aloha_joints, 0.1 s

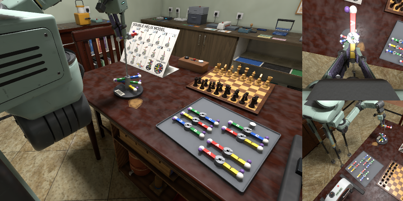R joints -78 105 59 102 75 103 149, 671 183 306, 25 -1 -97, 0 -100 1, 13. Torso joints 606. Base. Camera 107 -290 461, 72 42 -56, 51 -86 1
[-1.365, 1.830, 1.028, 1.775, 1.302, 1.806, 2.608, 0.11, 0.606, 0.000, 0.000, 0.000]

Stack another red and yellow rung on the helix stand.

[-1.402, 1.840, 1.037, 1.763, 1.297, 1.795, 2.656, 0.00, 0.605, 0.000, 0.000, 0.000]
